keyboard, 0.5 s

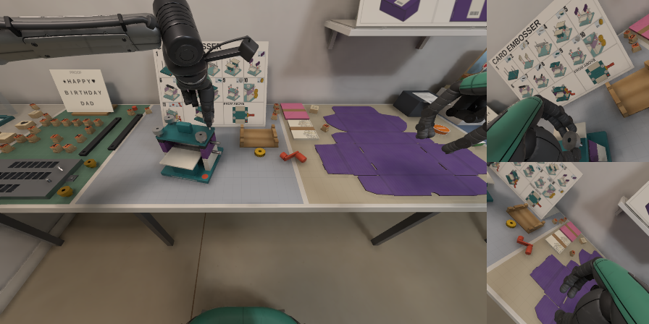R 338 173 223, 0 100 0, -20 0 98, 24, tips 15 27 125, 23 66 126, 6 67 126, -10 41 66, -21 39 59. L -93 232 385, -1 100 0, 18 0 -98, 20, tips 15 -27 124, 24 -62 126, 6 -62 126, -10 -43 56, -22 -42 51. Base. Head 0 32. Camera 387, 0 72 69, 100 0 0

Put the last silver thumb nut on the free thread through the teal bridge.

L> f9 x15
